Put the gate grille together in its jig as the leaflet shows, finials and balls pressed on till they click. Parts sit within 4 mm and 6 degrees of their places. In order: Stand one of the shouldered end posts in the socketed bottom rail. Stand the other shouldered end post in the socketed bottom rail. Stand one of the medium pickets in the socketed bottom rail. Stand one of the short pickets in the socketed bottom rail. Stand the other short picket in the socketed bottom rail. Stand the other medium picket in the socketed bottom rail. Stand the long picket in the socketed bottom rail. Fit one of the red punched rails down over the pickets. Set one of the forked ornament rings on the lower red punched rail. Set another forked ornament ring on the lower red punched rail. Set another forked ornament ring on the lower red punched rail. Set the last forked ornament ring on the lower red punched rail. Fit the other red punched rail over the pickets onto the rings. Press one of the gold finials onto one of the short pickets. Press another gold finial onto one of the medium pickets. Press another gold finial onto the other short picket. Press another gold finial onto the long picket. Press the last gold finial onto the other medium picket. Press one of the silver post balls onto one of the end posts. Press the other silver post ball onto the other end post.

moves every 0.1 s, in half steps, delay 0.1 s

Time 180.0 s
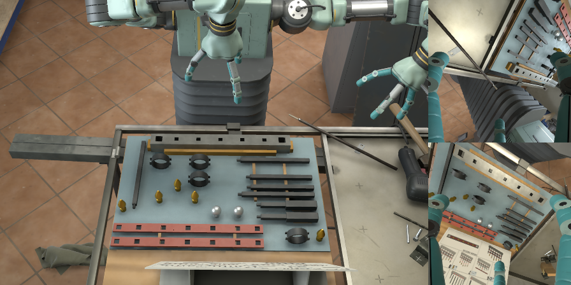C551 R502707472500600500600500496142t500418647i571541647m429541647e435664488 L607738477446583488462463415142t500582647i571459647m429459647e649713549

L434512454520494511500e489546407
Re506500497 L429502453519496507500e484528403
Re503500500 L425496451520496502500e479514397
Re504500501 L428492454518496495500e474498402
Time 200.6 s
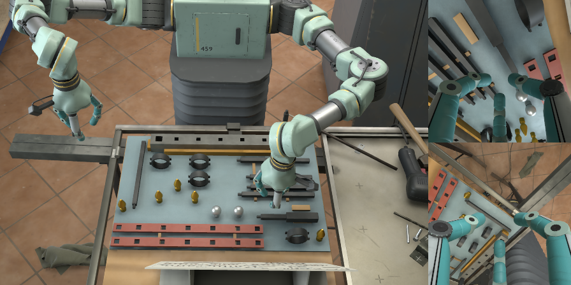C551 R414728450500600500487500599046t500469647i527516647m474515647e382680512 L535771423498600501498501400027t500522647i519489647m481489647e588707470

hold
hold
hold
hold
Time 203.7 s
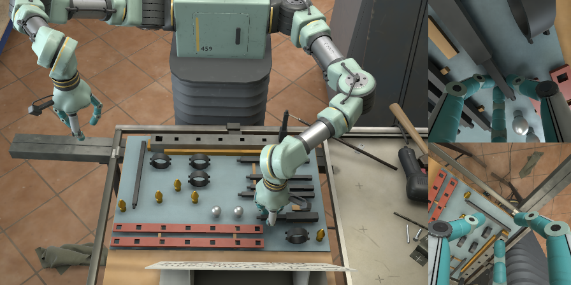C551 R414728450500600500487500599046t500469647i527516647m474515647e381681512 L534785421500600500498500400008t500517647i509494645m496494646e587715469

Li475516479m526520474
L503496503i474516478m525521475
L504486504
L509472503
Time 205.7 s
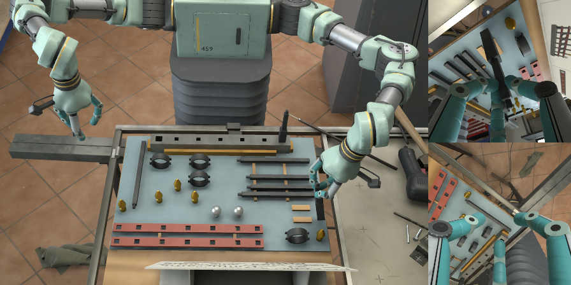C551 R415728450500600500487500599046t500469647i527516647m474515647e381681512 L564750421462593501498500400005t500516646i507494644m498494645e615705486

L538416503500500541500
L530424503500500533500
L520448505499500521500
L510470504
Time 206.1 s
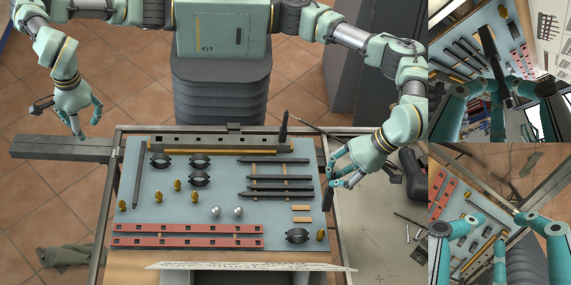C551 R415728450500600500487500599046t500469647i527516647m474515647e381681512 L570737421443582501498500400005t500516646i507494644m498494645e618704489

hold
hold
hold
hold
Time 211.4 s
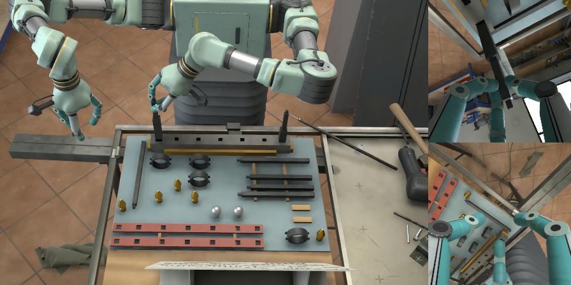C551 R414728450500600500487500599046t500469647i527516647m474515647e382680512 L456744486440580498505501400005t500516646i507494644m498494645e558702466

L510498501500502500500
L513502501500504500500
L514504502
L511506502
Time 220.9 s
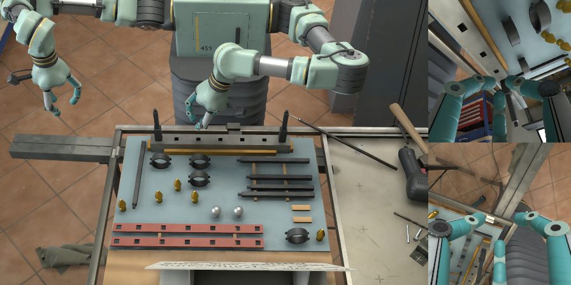C551 R394735478500600500514500599046t500469647i527516647m474515647e363695539 L491756477468595499503500400018t500519646i514492645m485491645e581697470

L618558474500504465500
L615558474500504465500
L611554475500504467500
L597548479501504470500
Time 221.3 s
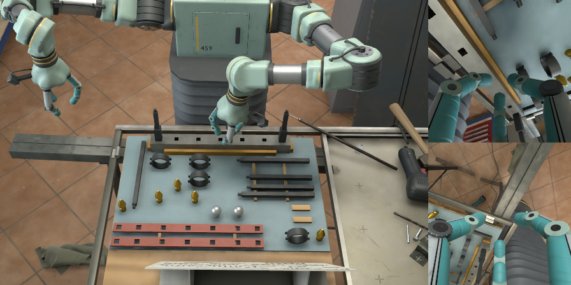C551 R394735478500600500514500599046t500469647i527516647m474515647e364695539 L510766473487599499500500400026t500521646i518490647m482490646e588697472

L580538482501504476500
L551524490
L528512496
L510502501500500497500
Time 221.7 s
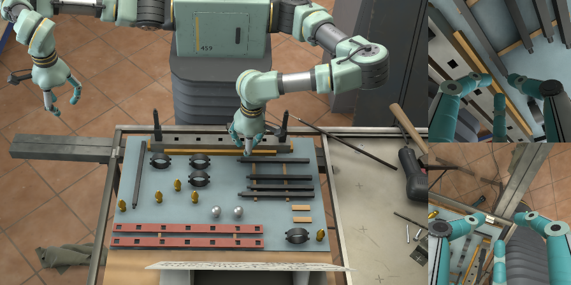C551 R394735478500600500514500599046t500469647i527516647m474515647e363695539 L522773470499600500498500400026t500521646i518490647m482490646e592697474

hold
hold
hold
hold
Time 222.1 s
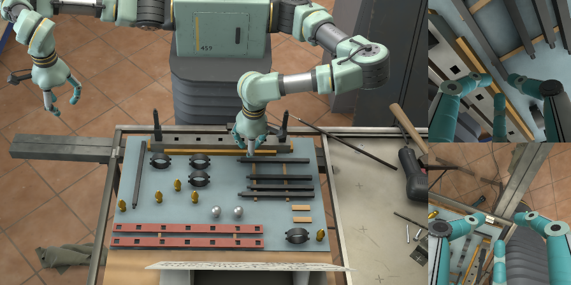C551 R394735478500600500514500599046t500469647i527516647m474515647e363695539 L523773470500600500499500400026t500521646i518490647m482490646e591697474

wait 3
L500510503
L500522503
L500536503
L503544503
L503546503
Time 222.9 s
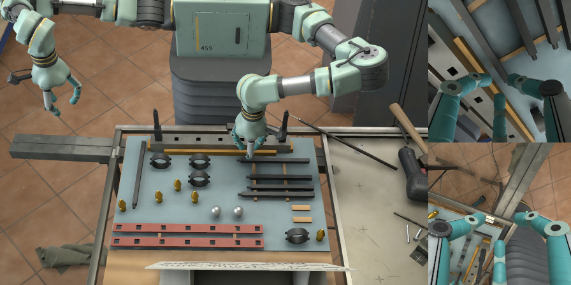C551 R394735478500600500514500599046t500469647i527516647m474515647e363695539 L522777470500600500498500400026t500521646i518490647m482490646e591700472

L503542503e491524492
L503534503
L501526501t500496500i496502500m503502500
L501516501t500495500m504502500
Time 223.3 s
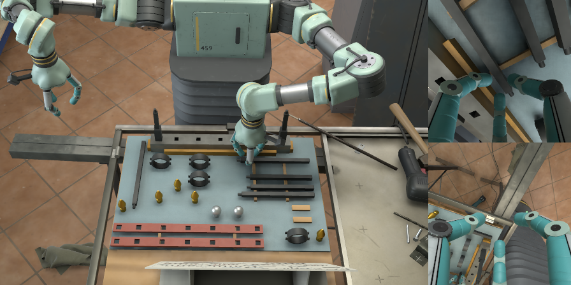C551 R394735478500600500514500599046t500469647i527516647m474515647e363694539 L523783470500600500499500400026t500521646i518490647m482490646e590704471

L501510501i496502500
Lt500495500i496502500m504502500
Lt500501500i496502500m504502500
Lt500501500i496502500m504503500
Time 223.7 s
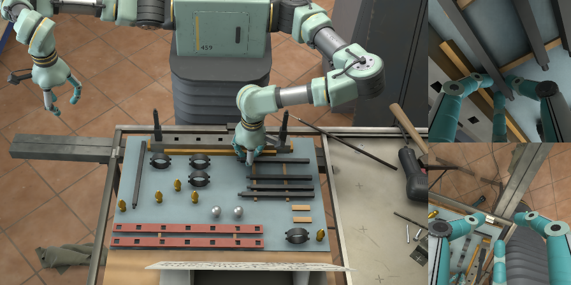C551 R394735478500600500514500599046t500469647i527516647m474515647e363694539 L523785470500600500499500400018t500517647i516491646m486491647e590704471

Li496502500m504503500
Li496502500m505504500
hold
L500506500499500501500i499500500m505504499
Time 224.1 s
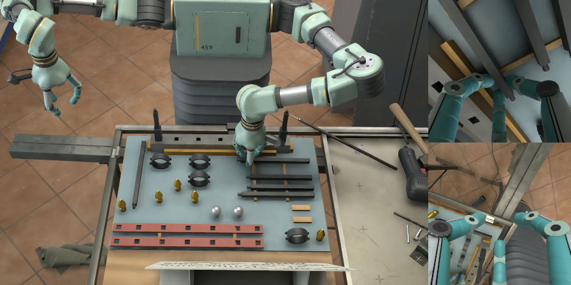C551 R394735478500600500514500599046t500469647i527516647m474515647e364694539 L523784470500600500499500400016t500519647i515491647m489493648e590704471

Lm506504499
Lt500493498i493504497m507505496
Lt500483492i480512489m518512487
L501498501t500474485i469518478m527518475
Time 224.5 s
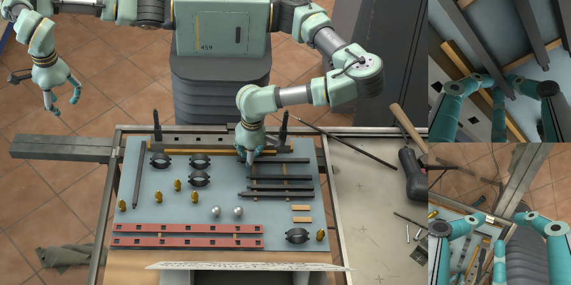C551 R394735478500600500514500599046t500469647i527516647m474515647e363694539 L523785470501600500499500400013t500518647i515492646m494494647e589704471

L506482503499500504500t500473483i473517478m527521473
L510460504500500508500t500473483i477517480
L516440507500500511500t500474484i475516478m527520473
L523428505500500514500
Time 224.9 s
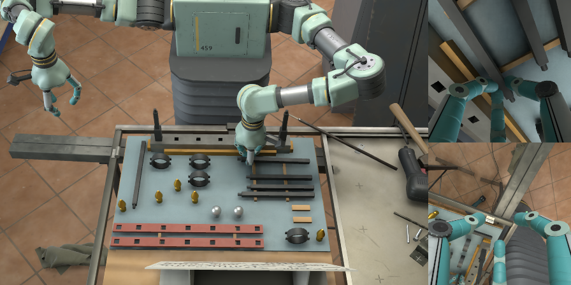C551 R394735478500600500514500599046t500469647i527516647m474515647e363694539 L523782470498600500499500400005t500516646i507494643m497494645e593702473

L528420505499502513500
L537416502500502514500
L544414503500500514500m527520474
L554412501500500514500
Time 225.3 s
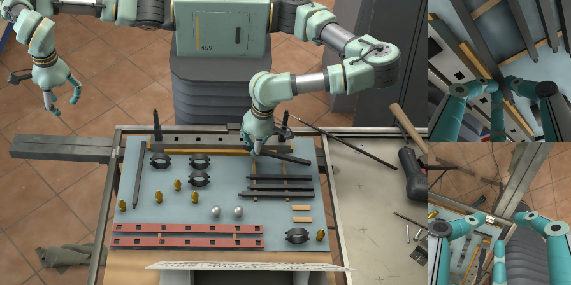C551 R394735478500600500514500599046t500469647i527516647m474515647e363694539 L527770470490600500498500400005t500516646i507494643m497494645e604697480

L564414502499500516500
L575416502501500517500i475516479
L584422502501500520500
L589430502501500523500
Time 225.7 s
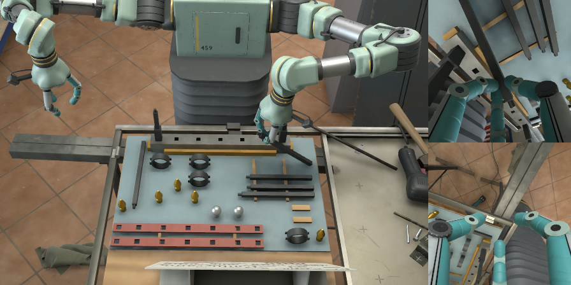C551 R394735478500600500514500599046t500469647i527516647m474515647e363694539 L537757470481598500499500400005t500516646i507494643m498494645e618695491

L589440502499500530500
L586446502501500537500
L582452500500500544500
L579448500501500548500
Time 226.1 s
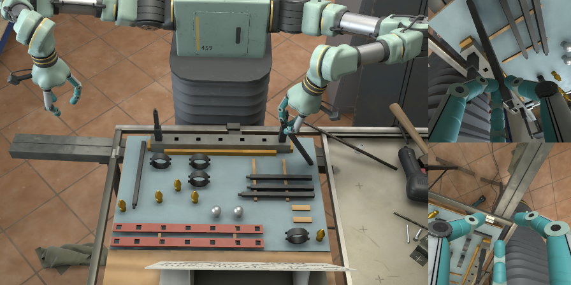C551 R394735478500600500514500599046t500469647i527516647m474515647e363695539 L550747470464593501499500400005t500516646i507494643m498494645e633700508

L575442502500500550500
L574430501499500551500
L571420501499500551500
L567418502500500547500
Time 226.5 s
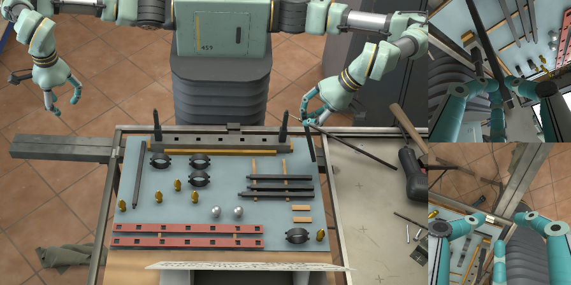C551 R394735478500600500514500599046t500469647i527516647m474515647e363694539 L562738470440580501499500400005t500516646i507494643m498494645e642708523

L557424501500500541500
L542442502499500530500
L524464501
hold
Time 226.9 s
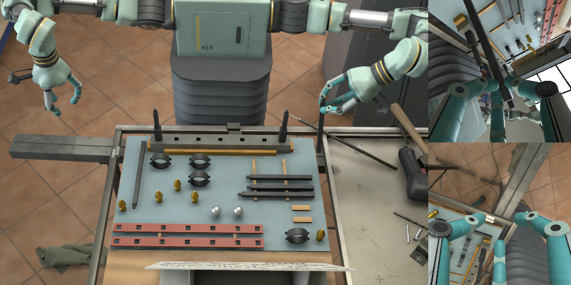C551 R395735478500600500514500599046t500469647i527516647m474515647e363694539 L570726470424565501499500400005t500516646i507494643m498494645e645710530

L500492503
hold
hold
hold
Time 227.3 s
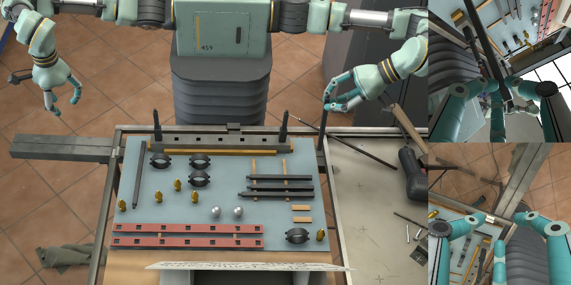C551 R394735478500600500514500599046t500469647i527516647m474515647e363694539 L571725470423564501499500400005t500516646i507494643m498494645e645710530

hold
L497496503
hold
hold
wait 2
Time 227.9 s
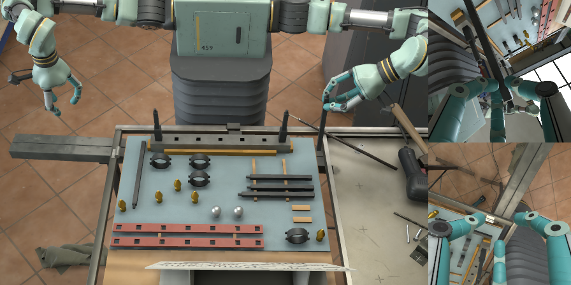C551 R394735478500600500514500599046t500469647i527516647m474515647e363694539 L570725470423564501499500400005t500516646i507494643m498494645e645710530

L476498511501498501500
L450498518
L413496528502496504500e494488486
L389496536502496504500
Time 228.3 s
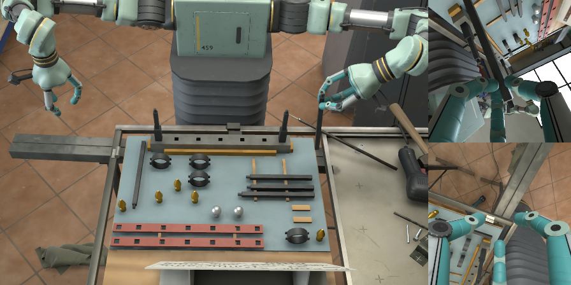C551 R395735478500600500514500599046t500469647i527516647m474515647e363694539 L564725471423563501500500400005t500516646i507494643m498494645e644710529

L374496541502496504500
L367496542502496504500
L364496545503496506500
L365496544502494507500
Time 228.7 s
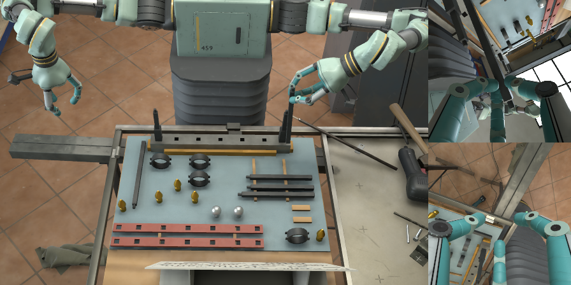C551 R394735478500600500514500599046t500469647i527516647m474515647e364695539 L544725478422562500502501400005t500516646i507494643m498494645e642707522

L371498543502494507500
L381502539e457460429
L405512534502498504500
L433522525502498504500
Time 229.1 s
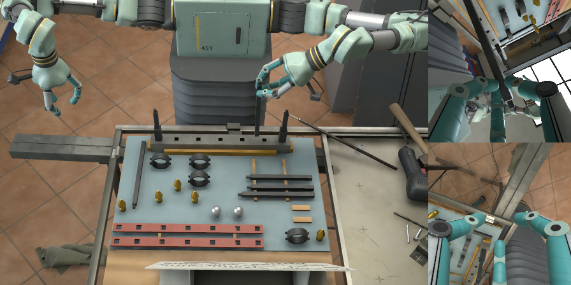C551 R394735478500600500514500599046t500469647i527516647m474515647e364694539 L524726484420560498504502400005t500516646i507494643m498494645e636701511

L464528515
L485526508
L497518503
hold
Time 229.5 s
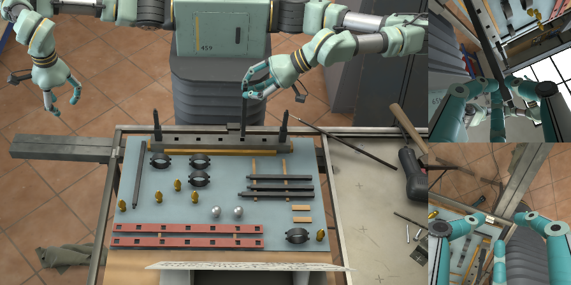C551 R394735478500600500514500599046t500469647i527516647m474515647e363695539 L519730485419559498505503400005t500516646i507494643m498494645e634701508

hold
hold
hold
hold
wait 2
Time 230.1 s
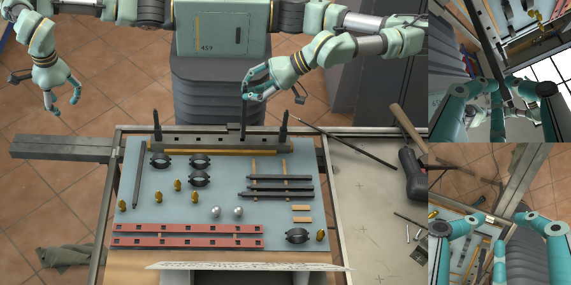C551 R394735478500600500514500599046t500469647i527516647m474515647e363695539 L519731485419559498505503400005t500516646i507494643m498494645e634701508

L503498503
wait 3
L500500503
L499504501
L497508503500502500500
L497510503
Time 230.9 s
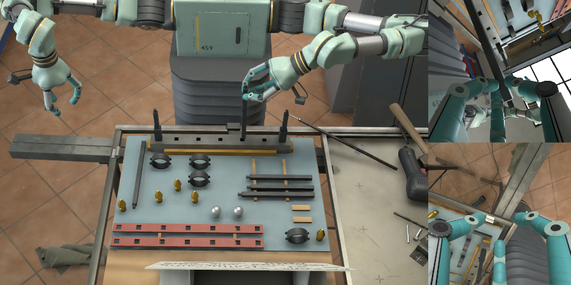C551 R394735478500600500514500599046t500469647i527516647m474515647e363695539 L519732485419559498505503400005t500516646i507494643m498494645e634702508

L499512504
L500512503
L500510503
L501508501
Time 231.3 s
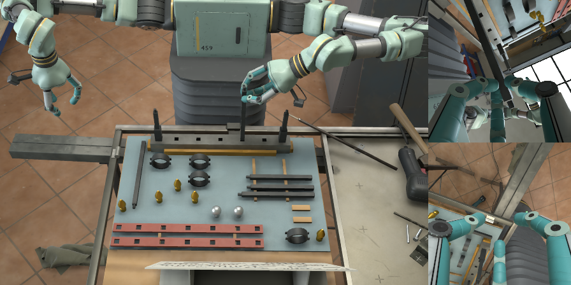C551 R394735478500600500514500599046t500469647i527516647m474515647e363695539 L519734485419559499504503400005t500516646i507494643m498494645e633703507

L501506501
hold
hold
hold
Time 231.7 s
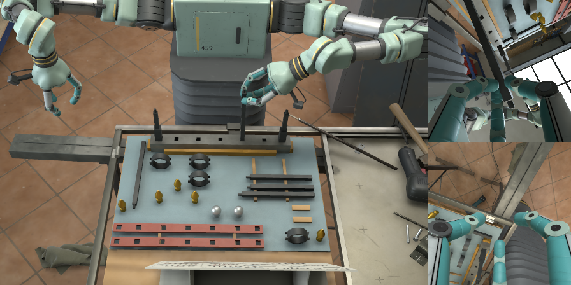C551 R394735478500600500514500599046t500469647i527516647m474515647e363695539 L519735485419559499504503400005t500516646i507494643m498494645e633703507

hold
L503500503
L506506503500500503500
L507514501
L509520503
